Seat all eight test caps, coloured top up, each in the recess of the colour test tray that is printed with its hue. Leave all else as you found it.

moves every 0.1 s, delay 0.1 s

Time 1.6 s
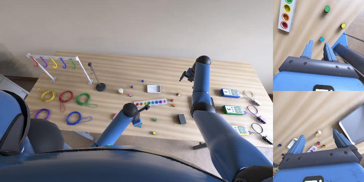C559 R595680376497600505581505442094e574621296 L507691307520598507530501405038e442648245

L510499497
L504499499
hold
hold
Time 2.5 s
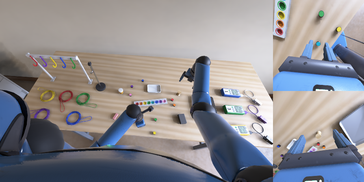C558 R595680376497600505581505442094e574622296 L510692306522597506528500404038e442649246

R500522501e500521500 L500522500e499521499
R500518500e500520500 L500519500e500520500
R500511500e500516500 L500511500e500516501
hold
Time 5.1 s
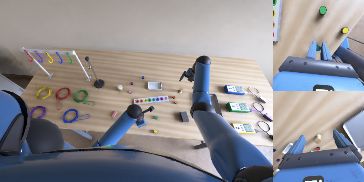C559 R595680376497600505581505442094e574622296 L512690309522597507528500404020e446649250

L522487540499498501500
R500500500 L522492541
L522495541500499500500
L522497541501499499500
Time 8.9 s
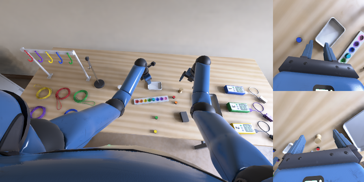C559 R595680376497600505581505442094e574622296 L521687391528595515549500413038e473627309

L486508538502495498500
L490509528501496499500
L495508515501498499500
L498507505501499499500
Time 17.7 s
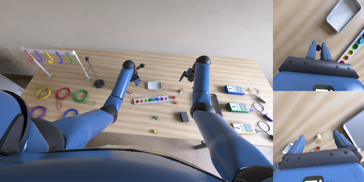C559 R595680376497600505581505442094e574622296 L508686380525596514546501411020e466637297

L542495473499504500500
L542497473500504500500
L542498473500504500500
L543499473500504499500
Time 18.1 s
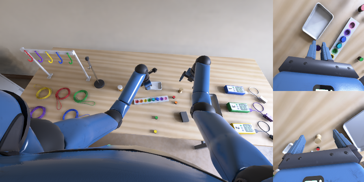C559 R595680376497600505581505442094e574622296 L527685368525596512541501409020e472638292

L542502473500504499500
L541504474500504500500
L537506477500504500500
L531509480499504500500
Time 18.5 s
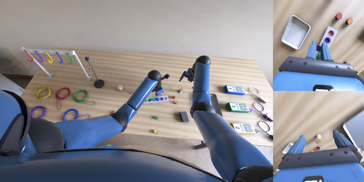C559 R595680376497600505581505442094e574622296 L544687357525596510535501406020e479637289

L520509487
L510507494500501499500
L503505498
L500503499
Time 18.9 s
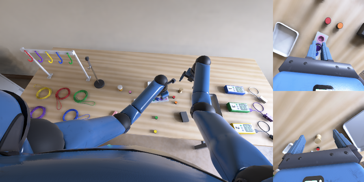C559 R595680376497600505581505442094e574622296 L550690353526596509533500406020e481636288

hold
hold
hold
L499502500
L499505500
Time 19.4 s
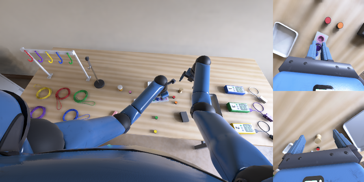C559 R595680376497600505581505442094e574622296 L550691353526596509533500406020e481636288

L499508500
L500508500
L500505500
hold
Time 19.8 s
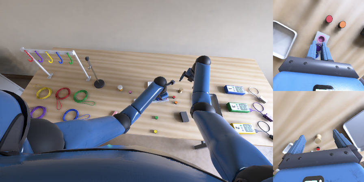C559 R595680376497600505581505442094e574622296 L550694353526596509533500406020e481636288

L500501500
hold
L500501500500500500518
hold
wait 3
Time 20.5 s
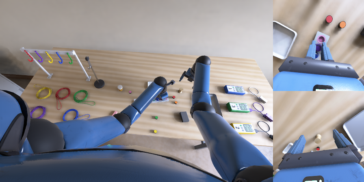C559 R595680376497600505581505442094e574622296 L550694353526596509533500406036e481636288

hold
L499498500
L496492501
L490486502500499500500
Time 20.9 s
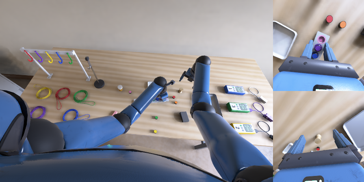C559 R595680376497600505581505442094e574622296 L549692353526596509533500406038e481637288

L475485506500498500500
L461487510500498500500
L455491511500498500500
L455493511500498501500
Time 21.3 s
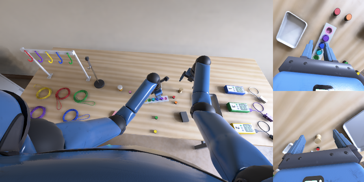C559 R595680376497600505581505442094e574622296 L535687357526596510536500407038e473640286

L456496511500498501500
L456498511500498500500
L456500511500498500500
L456501512500498501500
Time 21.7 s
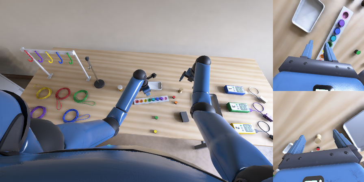C559 R595680376497600505581505442094e574622296 L515686362526596511539500408038e465643285

L456503512499498501500
L457505511500498501500
L462508509500498501500
L468509508500498500500
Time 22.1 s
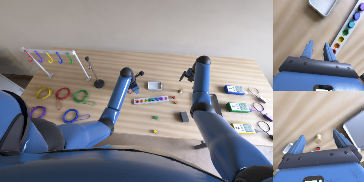C559 R595680376497600505581505442094e574622296 L497688367525596511541500409038e459643284

L480509505
L491508502
L497506500
L499503500
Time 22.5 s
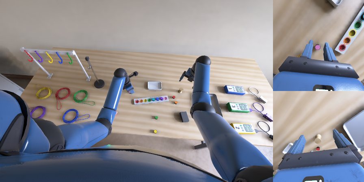C559 R595680376497600505581505442094e574622296 L491692368525596511542500409038e457644284

L500501500
hold
hold
L500505499
L500509499500500501462
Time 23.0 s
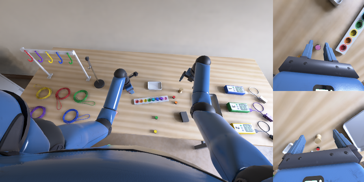C559 R595680376497600505581505442094e574622296 L491692368525596511542500409038e457644284

hold
L500501500
hold
hold
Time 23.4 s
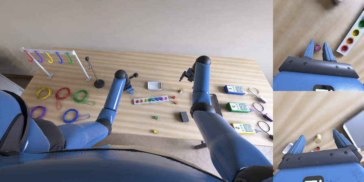C559 R595680376497600505581505442094e574622296 L491694368524596511542500409021e457644284

hold
L500500500
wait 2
L504492499
L512484497500501500500
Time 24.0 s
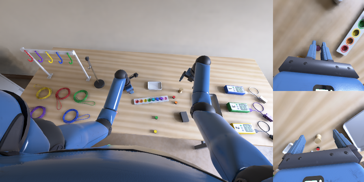C559 R595680376497600505581505442094e574622296 L492693368524596511542500409020e458644284

L528481494500502500500
L544484491500503500500
L550488489500503499500
L550491489500503499500
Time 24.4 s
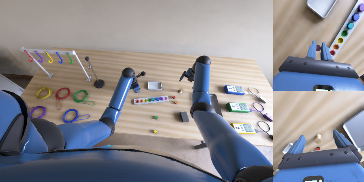C559 R595680376497600505581505442094e574622296 L508686364524596511539500408020e463643285

L550494489
L550496489500503500500
L549498490500503500500
L549500490500503499500
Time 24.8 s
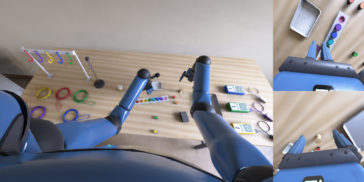C559 R595680376497600505581505442094e574622296 L530685360524597510535501406020e472640288

L549502489500503499500
L549503489500503500500
L544506490500502500500
L536508492500502499500
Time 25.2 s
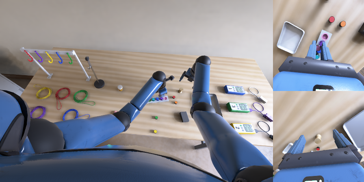C559 R595680376497600505581505442094e574622296 L551687355525597508531500405020e483634291

L523508495
L511507498
L503505499
L501502500
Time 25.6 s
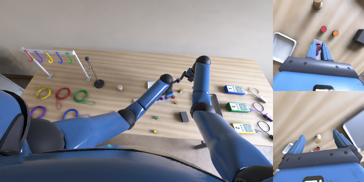C559 R595680376497600505581505442094e574622296 L558690354526596508530500405020e487632292

hold
hold
L499500500
hold
hold
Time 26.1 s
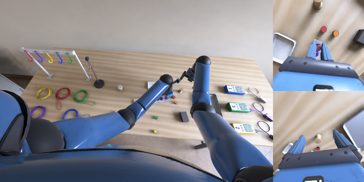C559 R595680376497600505581505442094e574622296 L558690354526596508530500405020e487632292

hold
L500502499
L500505499
L500508500
L500508500
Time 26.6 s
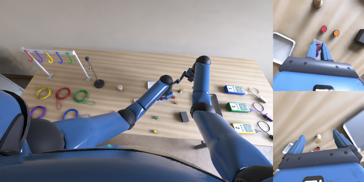C559 R595680376497600505581505442094e574622296 L558692354526596508530500405020e487632292

L500505500
hold
hold
L500501500500501500518
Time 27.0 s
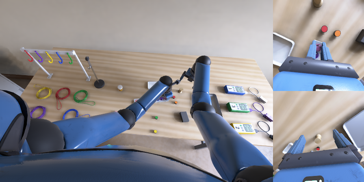C559 R595680376497600505581505442094e574622296 L558693354526596508530500405020e487632292

hold
hold
hold
hold
